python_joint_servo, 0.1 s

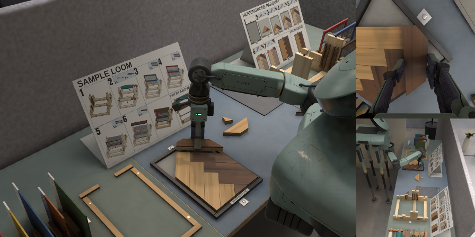R joints 73 99 -79 110 -70 98 -4, 639 -106 876, -9 9 -99, 70 -70 -13, 43. Torso joints 586. Base. Camera 16 565 1677, 58 -54 -62, -68 -73 0
arm.servo_j([1.266, 1.728, -1.375, 1.927, -1.225, 1.711, -0.073])
arm.gripper.move(0.043)
torso.move(0.586)
base.move(0.000, 0.000, 0.000)

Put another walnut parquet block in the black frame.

arm.servo_j([1.269, 1.720, -1.385, 1.937, -1.235, 1.701, -0.070])
arm.gripper.move(0.034)
